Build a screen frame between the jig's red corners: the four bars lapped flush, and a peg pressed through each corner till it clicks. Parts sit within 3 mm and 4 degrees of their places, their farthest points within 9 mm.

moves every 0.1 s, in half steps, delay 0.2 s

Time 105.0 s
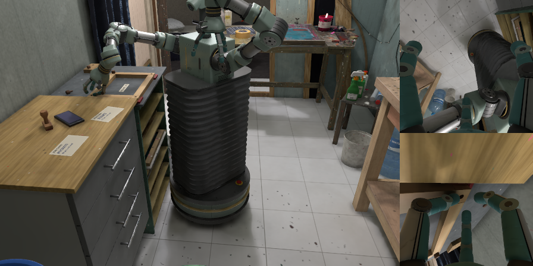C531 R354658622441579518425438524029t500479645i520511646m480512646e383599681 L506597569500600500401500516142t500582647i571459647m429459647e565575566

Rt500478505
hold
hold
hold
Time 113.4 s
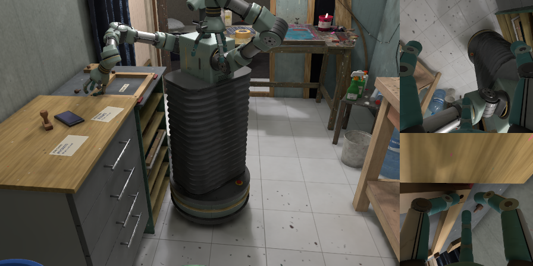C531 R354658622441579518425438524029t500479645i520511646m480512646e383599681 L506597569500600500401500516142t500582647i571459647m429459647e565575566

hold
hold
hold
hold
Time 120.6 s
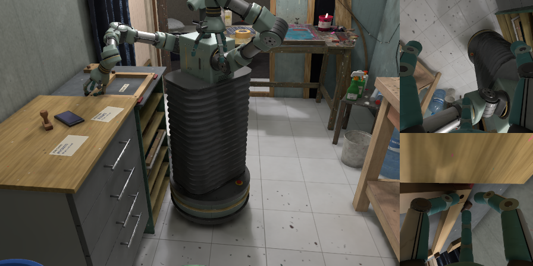C531 R355657622441579518425439524029t500479645i520511646m480512646e383599681 L506597569500600500401500516142t500582647i571459647m429459647e565575566

R492464532484522500500
R485470556467544502500
R478482576455562502500t500494500
R474490582451568502500t500508499
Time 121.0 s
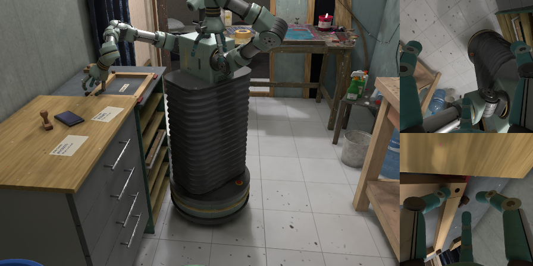C531 R354653625443580518426440532046t500459650i523513647m478513646e384597683 L505597568500600500401500516142t500582647i571459647m429459647e565575566

R473496583451572502500t500516497e473516583
R473496581453572501500t500515497e476520581
R473496581454574500500
R473496581454574500500t500504499
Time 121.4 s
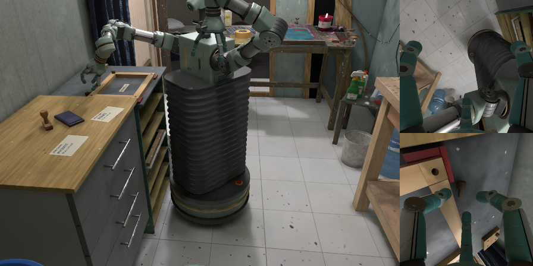C531 R349652638449585516449456574041t500467648i523513647m477513646e378599698 L505597569500600500401500516142t500582647i571459647m429459647e565575566

R473498583457576501500
R473498583459576500500e491518580
R474498582461576499500
R475496580462576498500
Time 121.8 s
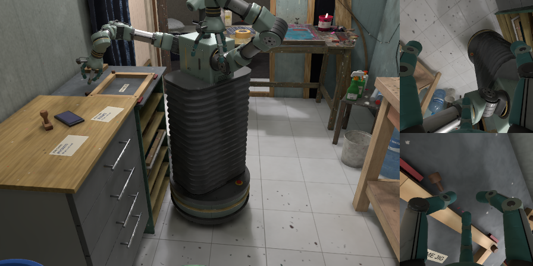C531 R344652652456589514489480597037t500473647i523513647m477513646e374603713 L506597569500600500401500516142t500582647i571459647m429459647e565576566

R475498580464578497500
R473498581464580497500
R473498581466580496500
R474498582469580497500
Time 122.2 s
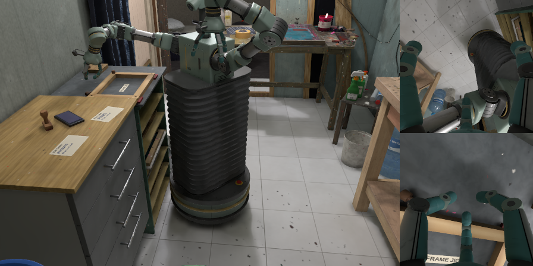C531 R340652666464593511535502594037t500473647i523513647m477513646e374606727 L506597569500600500401500516142t500582647i571459647m429459647e565575566

R474496582470580496500
R473498581472582495500
R475498580474582494500
R475498580476582493500
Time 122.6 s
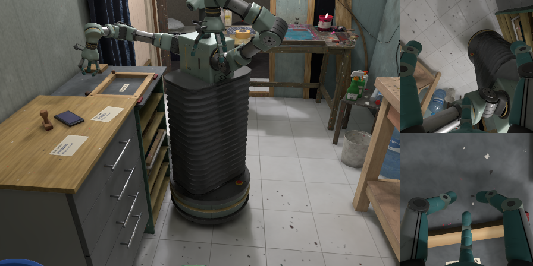C531 R335652680471595509575517564037t500473647i523513647m477513646e375611739 L505597569500600500401500516142t500582647i571459647m429459647e565576566

R475498580477582495500
R473496581478582494500
R473496581480584493500
R475496580482584492500
